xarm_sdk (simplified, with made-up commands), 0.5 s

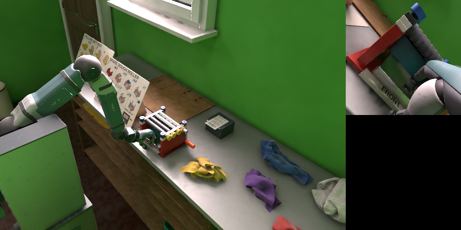R -13 -546 889, -14 -27 -95, -1 -96 27, 20, tips 15 22 124, 15 71 126, 6 43 75. Base. Camera -883 115 1890, 59 -55 -59, -67 -74 2
arm.set_servo_cartesian([-12.6, -546.3, 888.6, 163.9, 7.7, -2.8])
arm.set_gripper_position(179)
arm.move_thumb(15.5, 22.2, 124.3)
arm.move_index(14.9, 71.4, 125.6)
arm.move_middle(6.0, 43.5, 74.7)
base.move(0.0, 0.0, 0.0)

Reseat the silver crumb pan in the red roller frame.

arm.set_servo_cartesian([-4.7, -532.9, 902.9, 164.1, 7.2, -2.8])
arm.set_gripper_position(178)
arm.move_thumb(15.1, 21.4, 124.6)
arm.move_index(14.6, 71.2, 125.6)
arm.move_middle(5.9, 43.5, 74.7)
